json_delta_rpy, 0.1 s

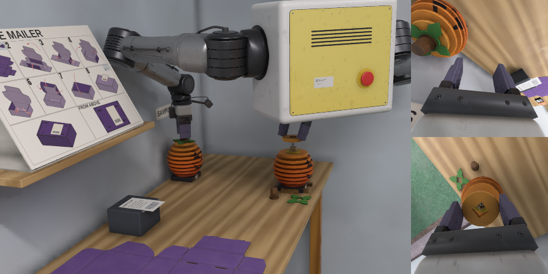R 389 -121 196, -17 38 -91, 92 40 0, 73. L 552 223 209, 0 0 -100, -99 10 0, 62. Base. Camera -1031 609 592, 93 -27 -24, -29 -95 -5

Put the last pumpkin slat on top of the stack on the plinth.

{"right": {"position": {"x": 0.0, "y": -0.2, "z": -4.1}, "grip": 0.73}}
